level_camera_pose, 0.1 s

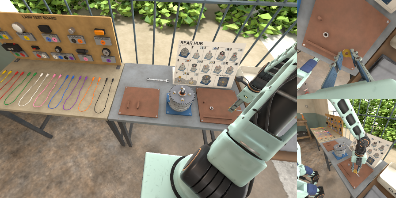R 506 652 394, 0 100 0, 77 0 64, 31. Base. Camera 712, 0 82 57, 100 0 0
R627663348500600500577500564031 B500500500

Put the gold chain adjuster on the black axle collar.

R617652351500600500583500556027
